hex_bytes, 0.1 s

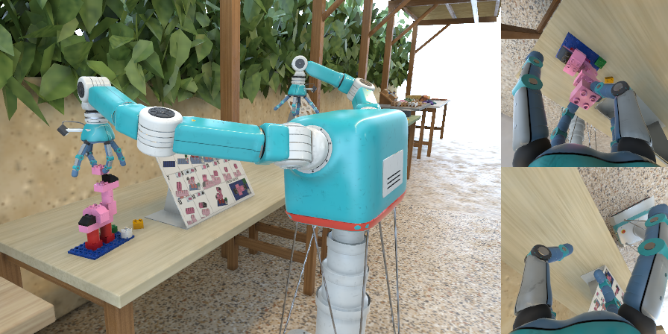R 206 163 1694, -3 100 1, -33 0 -94, 48, tips 0 -31 123, 96 0 109, 0 31 123, -96 0 109. L -413 257 1012, -1 100 0, -84 -1 54, 27, tips 0 21 123, 76 0 122, 0 -19 123, -76 0 122. Base. Camera 482, 0 24 97, 100 -1 0

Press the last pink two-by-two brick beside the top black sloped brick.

8008008008008008009F28008008008008008008008008008008008007FB7F982E7F67FC7E3E948007CA7CC80080080080084D7A68158007FF800800800
